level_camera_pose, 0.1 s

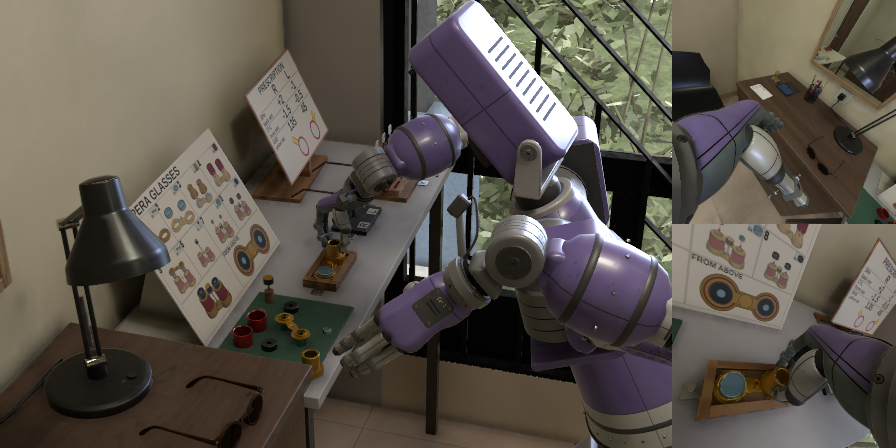R -30 1117 1983, 0 100 0, -66 0 75, 27, tips 15 24 125, 24 67 126, 6 65 125, -10 41 66. L 32 786 1179, -39 67 63, 72 -20 66, 96, tips 15 12 123, 21 -106 124, 4 -106 125, -13 -107 122. Base. Camera 1169, -1 48 88, 100 2 0
R493779746500600500434500575027t500500500i500500500m500500500r500500500 L508697545461567563572480566096t500500500i500500500m500500500r500500500 B500500500

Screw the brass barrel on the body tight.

R493780746500600500448500586021t501508498i499496500m500499500
